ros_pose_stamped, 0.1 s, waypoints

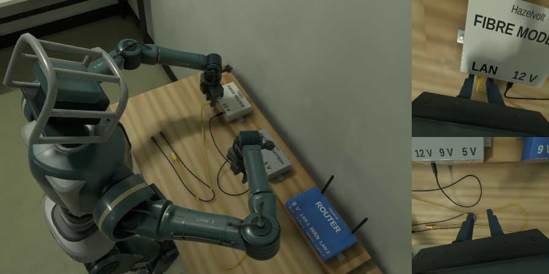R 418 -242 956, 0 1 -100, 1 -100 -1, 30. L 593 125 862, -1 1 -100, -20 -98 -1, 27. Base. Camera -56 -603 2033, 37 42 -83, 78 -63 3
right_pose: {position: {x: 0.4180, y: -0.2416, z: 0.9562}, orientation: {x: -1.000, y: -0.005, z: 0.000, w: 0.006}}
right_gripper: {position: 0.0298}
left_pose: {position: {x: 0.5932, y: 0.1252, z: 0.8625}, orientation: {x: -0.995, y: 0.103, z: 0.004, w: 0.004}}
left_gripper: {position: 0.0273}
base: {forward: 0.0000, left: 0.0000, turn_left: 0.000}

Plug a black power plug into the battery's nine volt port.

right_pose: {position: {x: 0.4152, y: -0.2262, z: 0.9535}, orientation: {x: -1.000, y: 0.000, z: -0.001, w: 0.012}}
left_pose: {position: {x: 0.5906, y: 0.1257, z: 0.8773}, orientation: {x: -0.995, y: 0.103, z: -0.002, w: 0.003}}
base: {forward: -0.0001, left: 0.0000, turn_left: 0.000}
